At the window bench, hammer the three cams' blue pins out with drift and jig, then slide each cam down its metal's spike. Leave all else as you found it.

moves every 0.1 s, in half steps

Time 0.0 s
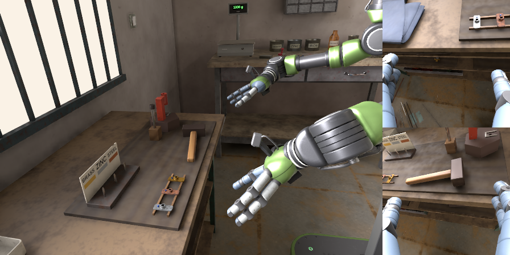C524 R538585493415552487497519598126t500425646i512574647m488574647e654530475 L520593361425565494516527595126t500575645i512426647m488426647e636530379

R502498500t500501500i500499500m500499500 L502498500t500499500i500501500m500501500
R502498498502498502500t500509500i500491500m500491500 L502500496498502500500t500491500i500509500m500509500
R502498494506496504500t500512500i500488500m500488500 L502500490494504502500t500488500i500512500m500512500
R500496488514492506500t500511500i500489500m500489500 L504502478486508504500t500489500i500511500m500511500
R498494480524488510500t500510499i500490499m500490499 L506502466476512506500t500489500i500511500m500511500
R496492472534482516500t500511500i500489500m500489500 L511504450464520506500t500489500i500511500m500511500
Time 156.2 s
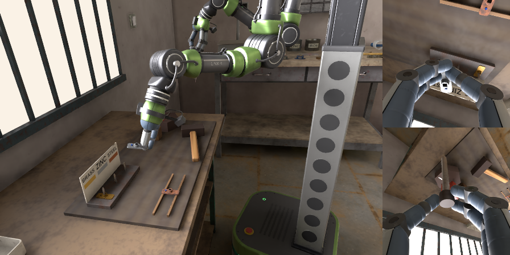C524 R501543554469592475559498420013t500484645i512514647m488513646e604532560 L461584415468590529484525404000t500507644i512500645m488487648e555533462

L439450611534480504500
L439456613532478502500
L439460615532478500500
L441464617530478498500
L441468619528478496500
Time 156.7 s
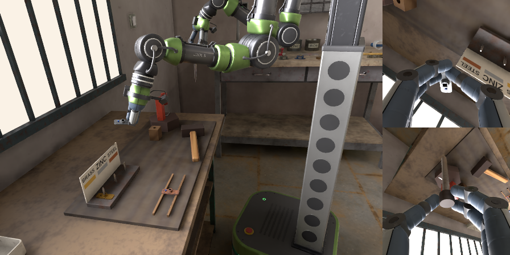C524 R501543554469592476559498420013t500484645i512514647m488513646e604532560 L447575439461582543499546411000t500507644i512500645m488487648e550533461

L445474623528478494500
L445478623526476494500
L449482625526476492500
L451488627524476490500
L453492630522476488500
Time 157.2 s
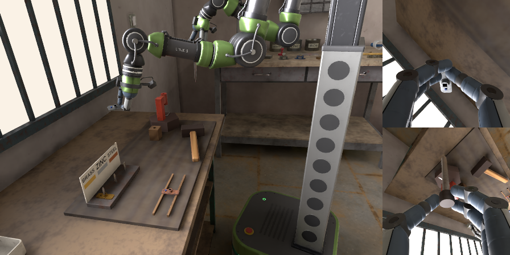C524 R501543554469592476559498420013t500484645i512514647m488513646e604532560 L435572466457576550517561422000t500507644i512500645m488487648e542531463

L457494632520476486500
L461498632518474484500
L467502634516474482500
L473508634514472480500
L479512636512472478500
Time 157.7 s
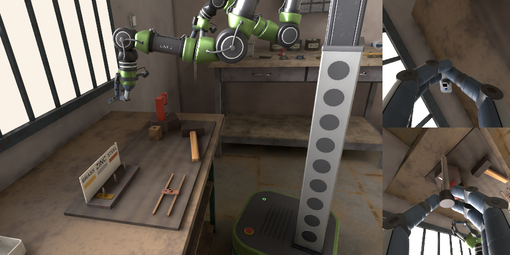C524 R501543554469592476559498420013t500484645i512514647m488513646e604532560 L427573494457575550539566436000t500507644i512500645m488487648e531528468

L487516636508472476500
L497520638506472474500
L507526636502470474500
L519532634498470472500
L535536628492470470500
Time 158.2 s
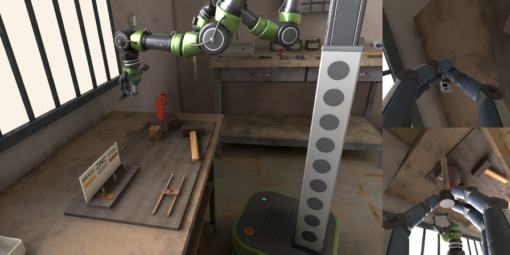C524 R501543554469592476559498420013t500484645i512514647m488513646e604532560 L427579523462582543564557448000t500507644i512500645m488487648e520523479

L549538625486472470500
L565542615482472470500
L579544605478474472500
L591546593476476474500
L601546581472478476500
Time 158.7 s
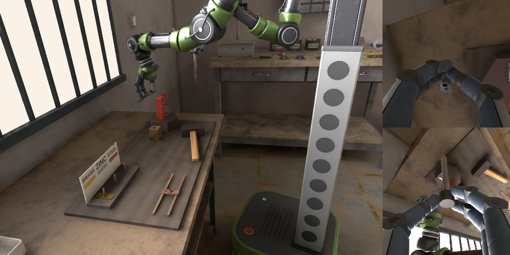C524 R501543554469592475559498420013t500484645i512514647m488513646e604532560 L442589546474593524583535456000t500507644i512500645m488487648e514516494

L611546569470480478500
L617544559470482480500
L616540547470484482500
L610536537472488486500
L586526525478490490500
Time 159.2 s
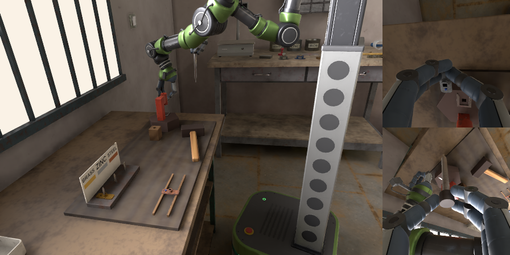C524 R501543554469592475559498420013t500484645i512514647m488513646e604532560 L465598557485599500591514462000t500507644i512500645m488487648e517511507

L562518515484494492500
L534508506
hold
hold
hold
hold
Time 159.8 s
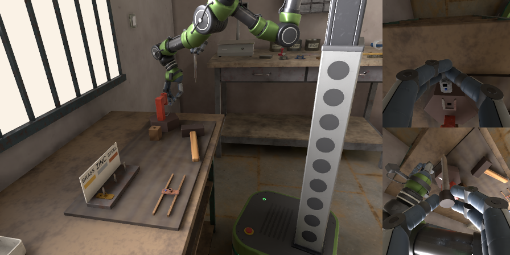C524 R501543554469592475559498420013t500484645i512514647m488513646e604532560 L471600558488599495593509463000t500507644i512500645m488487648e518509511

hold
L502498498
L502498496
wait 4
L500504490
L498508480498502500500
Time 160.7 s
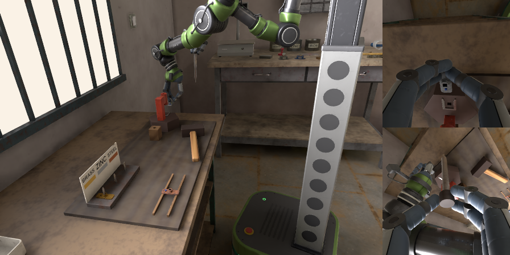C524 R501543554469592475559498420013t500484645i512514647m488513646e604532560 L471600558488599495593509463000t500507644i512500645m488487648e518510510

L496516468498504500500
L494518460496504500500
L494518458
L494514462498502500500
L496510466
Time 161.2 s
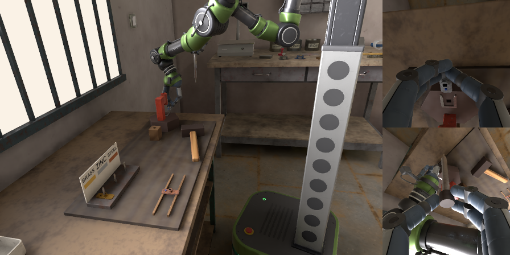C524 R501543554469592475559498420013t500484645i512514647m488513646e604532560 L469604550488599493592508461000t500507644i512500645m488487648e518512507

L496506470
L496502472
L496500474
L496498474
L496498476
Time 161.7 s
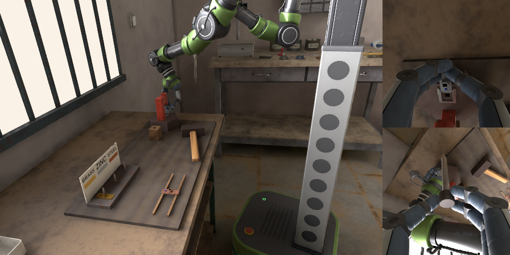C524 R501543554469592475559498420013t500484645i512514647m488513646e604532560 L468605544488599493592508461000t500507644i512500645m488487648e519514503

L496498476
L498498476
L498498478
L498498480t500491496
L498498486t500497498i500498500m500508496
